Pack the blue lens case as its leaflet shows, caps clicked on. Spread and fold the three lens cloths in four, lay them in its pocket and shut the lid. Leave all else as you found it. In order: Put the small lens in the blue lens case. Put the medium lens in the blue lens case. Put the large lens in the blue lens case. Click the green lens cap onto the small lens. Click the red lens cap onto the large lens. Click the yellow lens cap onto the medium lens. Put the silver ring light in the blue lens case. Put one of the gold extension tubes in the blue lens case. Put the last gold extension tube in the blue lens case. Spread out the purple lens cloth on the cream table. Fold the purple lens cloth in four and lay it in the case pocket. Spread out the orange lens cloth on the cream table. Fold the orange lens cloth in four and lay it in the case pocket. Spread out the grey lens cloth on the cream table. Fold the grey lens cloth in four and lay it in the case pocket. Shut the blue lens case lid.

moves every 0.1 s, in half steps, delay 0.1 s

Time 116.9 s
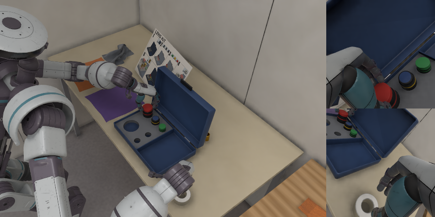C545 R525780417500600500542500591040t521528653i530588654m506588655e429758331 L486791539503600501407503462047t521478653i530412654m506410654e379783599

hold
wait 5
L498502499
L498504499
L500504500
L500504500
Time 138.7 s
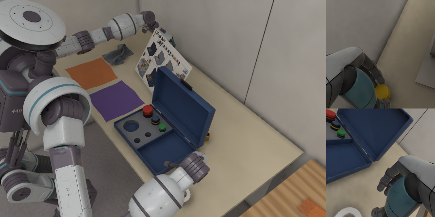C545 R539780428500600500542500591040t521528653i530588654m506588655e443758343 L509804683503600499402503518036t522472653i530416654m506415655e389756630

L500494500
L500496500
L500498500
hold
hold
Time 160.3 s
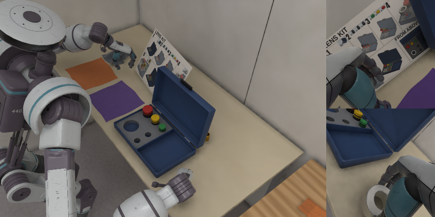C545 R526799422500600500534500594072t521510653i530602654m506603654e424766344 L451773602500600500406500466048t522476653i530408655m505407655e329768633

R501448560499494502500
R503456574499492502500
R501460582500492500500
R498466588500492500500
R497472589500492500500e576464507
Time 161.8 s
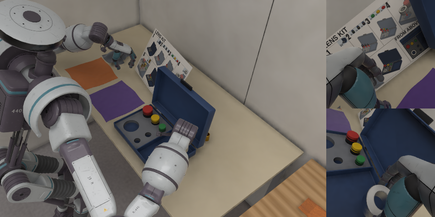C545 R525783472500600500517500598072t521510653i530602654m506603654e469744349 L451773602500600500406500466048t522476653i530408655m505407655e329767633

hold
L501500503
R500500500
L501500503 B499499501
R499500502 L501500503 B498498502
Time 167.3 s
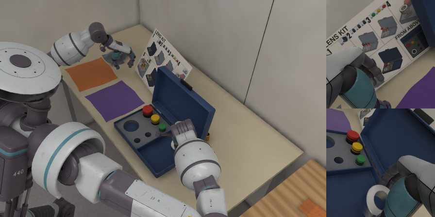C545 R525783472500600500517500599072t522509653i530602654m506602654e540712334 L450773602500600500406500466048t522476653i530408655m505407655e327762558

R497500510501502498500 L509502516500504500500 B493490507
R498498508500502500500 L507502515 B493491507
R496498507500504500500 L507498513 B494491506
R498498508 L507500513501502498500 B495491506
R498498508t500518499m501494499 L508500514 B495492505
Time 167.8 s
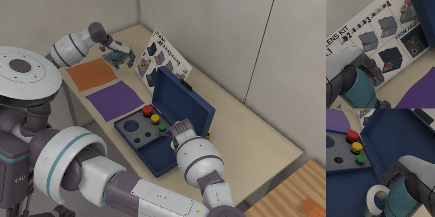C545 R524783472500600500518500598072t522509653i530602654m506602654e546706337 L450773602500600500406500466048t522476653i530408655m505407655e330761552

R499500506502502501500 L508502514500502500500 B495492505
R497500505 L506500510500502500500 B495493505
R498498504500502500500 L504498509502502501500 B495494505
R497498505 L504498509 B496494504
R497498505500502500500 L504500509500502500500 B497494503
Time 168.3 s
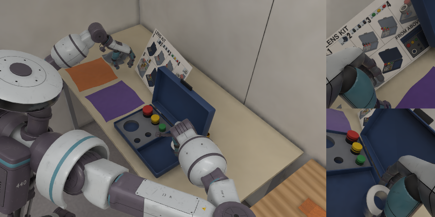C545 R525783472500600500517500599072t522509653i530602654m506602654e551703338 L450773602500600500406500466048t522476653i530408655m505407655e332761547

R500500504 L505502507 B497495503
R500500504 L506502506 B497496503
L503500504 B498497503
R497498501500502500500 L500498504 B498498502
R499500502 L500500504500502500500 B498498501
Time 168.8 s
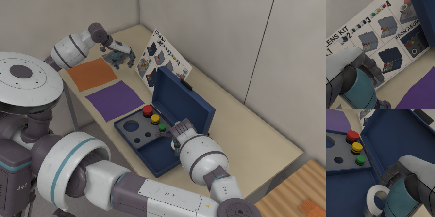C545 R525783472500600500517500599072t522509653i530602654m506602654e553701339 L450773602500600500406500466048t522476653i530408655m505407655e333760544

L501500503
R502498501 L502500501 B500499501
hold
hold
hold
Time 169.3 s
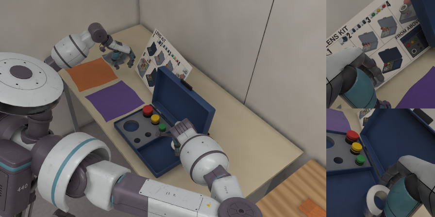C545 R525783473500600500517500598072t522509653i530602654m506602654e554700340 L450773602500600500406500466048t522476653i530408655m505407655e334760544

hold
hold
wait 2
R486500508
R473500520
R458500532
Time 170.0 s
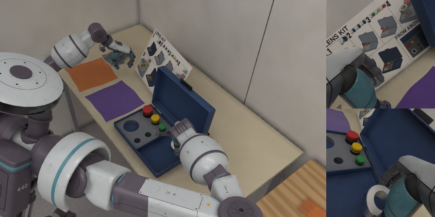C545 R524783473499600500517500598072t522509653i530602654m506602654e554699341 L450773602500600500406500466048t522476653i530408655m505407655e334760544

R444502540500498500500
R433502548
R427502551500498500500
R425502555501498498500
R425502555t499518499e503474620
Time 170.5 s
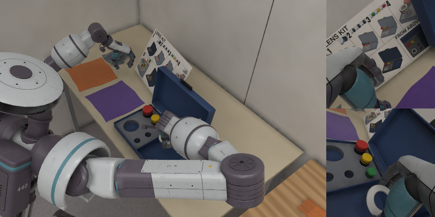C545 R508784484500600500516500599072t522510653i530602654m506602654e558681367 L450773603500600500406500466048t522476653i530408655m505407655e334760544

R425502555500498500500
R427504554
R428508556
R431510560502502501500
R431512560
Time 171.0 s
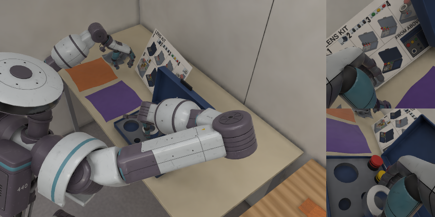C545 R488785499500600499515501599072t520510653i530602654m506603654e556675401 L450773602500600500406500466048t522476653i530408655m505407655e334760544

R431512560503502499500e479528605
R433514559e484554592
R438518555502502501500e485570581
R451524544t502518499e484560567
R465528531e483540552
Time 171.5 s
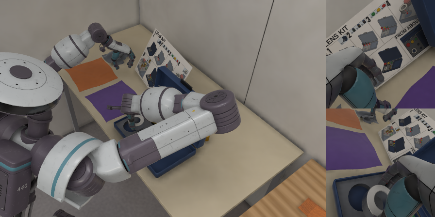C545 R469789516500600499517501599072t520510653i530602654m506603654e550684429 L450773602500600500406500466048t522476653i530408655m505407655e334760544

R480532516e492532535
R492526510
R499516502
hold
hold
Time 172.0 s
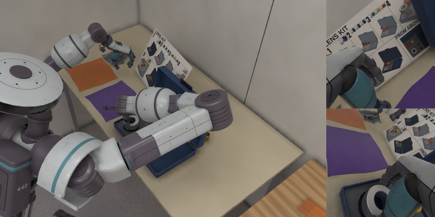C545 R464796521500600500517500598072t521510653i530602654m506603654e548691438 L450773603500600500406500466048t522476653i530408655m505407655e334760544

hold
hold
R500504500
R498508499
R498510499
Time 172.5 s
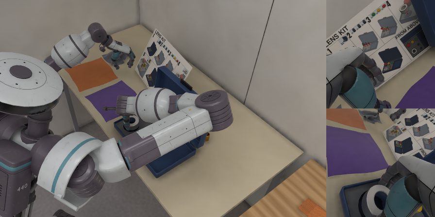C545 R464797520500600500517500598072t521510653i530602654m506603654e548692438 L450773603500600500406500466048t522476653i530408655m505407655e334760544

R497510501
R497510501
R498510499
R500510500
R500510500
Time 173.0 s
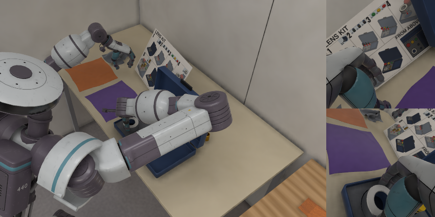C545 R463800520500600500517500599072t521510653i530602654m506603654e548694439 L450773603500600500406500466048t522476653i530408655m505407655e334760544

R500510500
R500510500
R500510500
hold
hold
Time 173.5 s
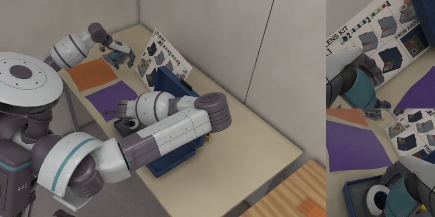C545 R463803520500600500517500598072t521510653i530602654m506603654e548696439 L450773603500600500406500466048t522476653i530408655m505407655e334760544

hold
R500500500t501510500i500493500m500496500
Rt500501500i500499500m500499500
Rt500499500i500501500m500501500
hold
Rt500499500i500501500m500501500
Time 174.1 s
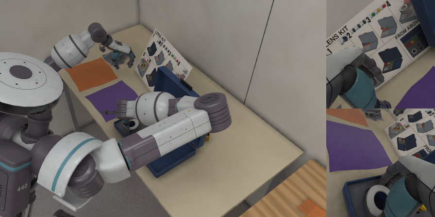C545 R463803520500600500517500598075t521508653i530604654m506603655e548696439 L450773602500600500406500466048t522476653i530408655m505407655e334760544

Ri500501500m500502500
Rt500496500i500504500m500505500
Ri500507500m500507500
Rt500498500i500505500m500505500
Rt500501500m500502500
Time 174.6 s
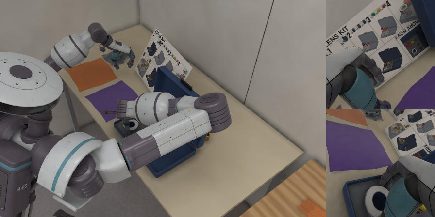C545 R463803520500600500517500598083t521505653i530608654m506608654e548696439 L450773602500600500406500466048t522476653i530408655m505407655e334760544

hold
hold
R500484500
R501466498
R507450495
R515444485498498499500
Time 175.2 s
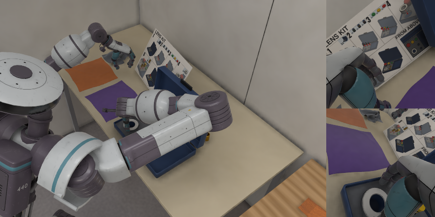C545 R464798520500600500517500598085t521505653i530610654m506610654e548693439 L450773603500600500406500466048t522476653i530408655m505407655e334760544

R531448472498494499500
R549458461500490500500e533472411
R565470449499488502500e539486387
R574480440499486502500
R576486437500486500500
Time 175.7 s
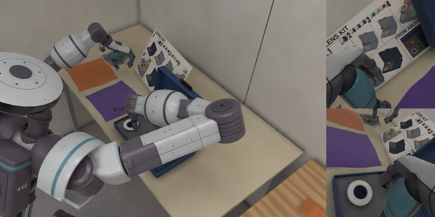C545 R474787512500600500511500599085t521505653i530610654m506610654e554685419 L450773603500600500406500466048t522476653i530408655m505407655e333760544

R573486437500486500500
R573486437497486501500
R575486438497486501500e507502367
R575488438497486501500e502514367
R576492437497486501500
